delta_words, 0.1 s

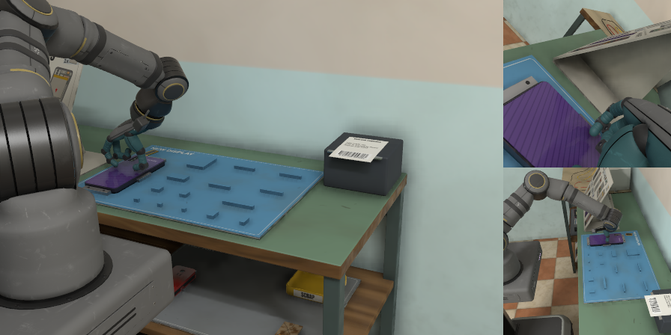R -259 441 1129, 0 100 -1, -89 0 47, 24, tips 13 14 90, 13 66 92, 5 37 62. Base. Camera 1278, -1 36 93, 100 3 0

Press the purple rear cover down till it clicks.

R away 1 tipaway 1 close 1t500500500i500500500m500500500 B500500500
